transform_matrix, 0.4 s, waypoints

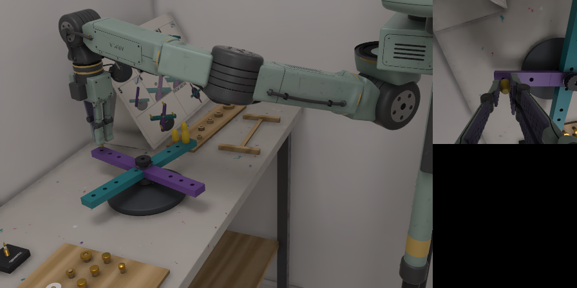R 797 262 113, 0 0 -100, -99 16 0, 16. Camera 37 1022 595, 45 -77 -45, -87 -49 -5
matrix: -0.161 -0.987 0.001 0.797 -0.987 0.161 0.002 0.262 -0.003 -0.001 -1.000 0.113; gripper: 0.016

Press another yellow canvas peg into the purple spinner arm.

matrix: -0.162 -0.987 0.002 0.797 -0.987 0.162 0.003 0.262 -0.003 -0.001 -1.000 0.106; gripper: 0.008
